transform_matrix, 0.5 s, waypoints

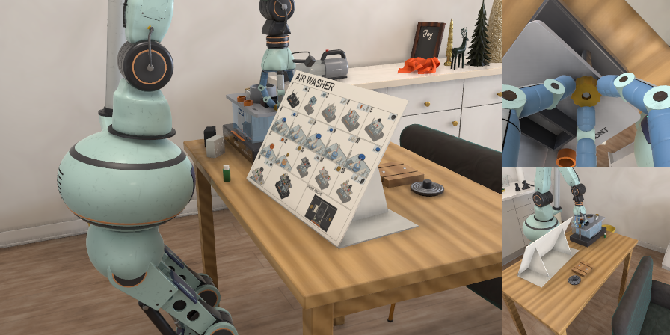R 318 18 164, 0 0 -100, -96 -27 0, 23, tips 0 -20 146, 17 10 146, -17 10 147. Base. Camera -182 -1335 496, 28 90 -34, 95 -31 -4
matrix: 0.271 -0.963 0.000 0.318 -0.963 -0.271 0.003 0.018 -0.003 -0.001 -1.000 0.164; gripper: 0.023; thumb: 0.000 -0.020 0.146; index: 0.017 0.010 0.146; middle: -0.017 0.010 0.147
base: 0.000 0.000 0.000

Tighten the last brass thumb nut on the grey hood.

matrix: 0.876 -0.483 0.003 0.319 -0.483 -0.876 0.000 0.018 0.002 -0.001 -1.000 0.168; gripper: 0.032; thumb: 0.000 -0.025 0.146; index: 0.021 0.012 0.146; middle: -0.021 0.012 0.147
